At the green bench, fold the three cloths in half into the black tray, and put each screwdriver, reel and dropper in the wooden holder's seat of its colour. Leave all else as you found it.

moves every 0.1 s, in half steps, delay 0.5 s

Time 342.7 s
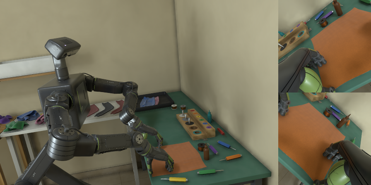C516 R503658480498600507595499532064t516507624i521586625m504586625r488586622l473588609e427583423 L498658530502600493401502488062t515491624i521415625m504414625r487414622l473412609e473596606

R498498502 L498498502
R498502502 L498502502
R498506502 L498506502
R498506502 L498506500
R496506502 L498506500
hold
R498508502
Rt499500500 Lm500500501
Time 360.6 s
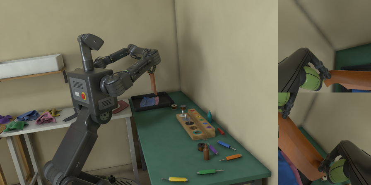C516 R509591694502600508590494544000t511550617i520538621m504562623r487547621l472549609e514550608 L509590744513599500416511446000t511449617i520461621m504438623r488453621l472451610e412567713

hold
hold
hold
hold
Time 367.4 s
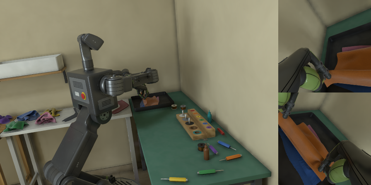C516 R490642695502600508589495545000t511550617i520538621m504562623r487547621l472549609e509581618 L490641745512599499416510446000t511449617i520461621m504438623r488453621l472451610e388590717

R526508498 L526508496
R526508496 L526510496
R524508496 L522510496
R516504496 L514504496
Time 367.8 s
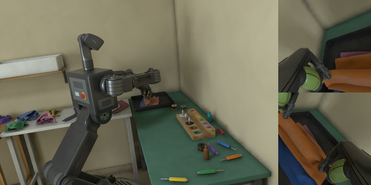C516 R498643695502600509589494545000t511550617i520538621m504562623r487547621l472549609e513582614 L498643745512599500416510446000t511449617i520461621m504438623r488453621l472451610e397591715

hold
R498498498
hold
hold
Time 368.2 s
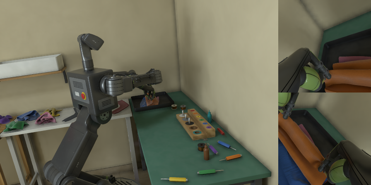C516 R503645695502600509589494545000t511550617i520538621m504562623r487547621l472549609e514582613 L503645745512599500416510446000t511449617i520461621m504438623r488453621l472451610e402592714

hold
R474470498 L474468498
R448444501 L450442501502502500500
R442452501500500500500 L446448501
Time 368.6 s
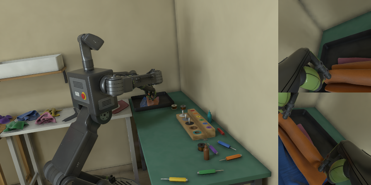C516 R504646695502600509589494545000t511550617i520538621m504562623r487547621l472549609e515583612 L504646745513599500417510446000t511449617i520461621m504438623r488453621l472451610e404593714

R452480498e482508516 L456476498
R462494498e484526512 L462494498
R464500498e480522516 L464498498
R460502496e480512516 L462502498
R460504496 L460502498
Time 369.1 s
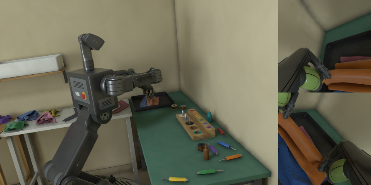C516 R499640695502600509589494545000t511550617i520538621m504562623r487547621l472549609e513580614 L499640745513599500416511446000t511449617i520461621m504438623r488453621l472451610e398590716

R474502498 L474500498
L492498498
hold
hold
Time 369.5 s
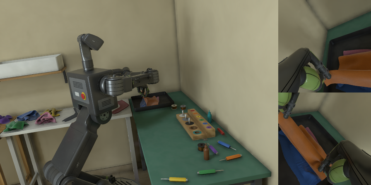C516 R489638695502600509589495545000t511550617i520538621m504562623r487547621l472549609e510582617 L490637745513599500416511447000t511449617i520461621m504438623r488453621l472451610e389588717

hold
hold
hold
hold
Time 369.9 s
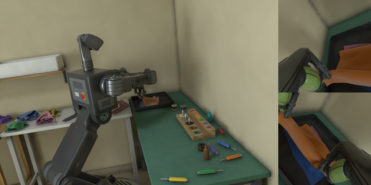C516 R484638695502600508589495545000t511550617i520538621m504562623r487547621l472549609e507583619 L484638745513599500416511447000t511449617i520461621m504438623r488453621l472451610e383588717

R498498496 L498498496
R488500496 L488498496
R478500498 L478498498
R472500498 L472498498
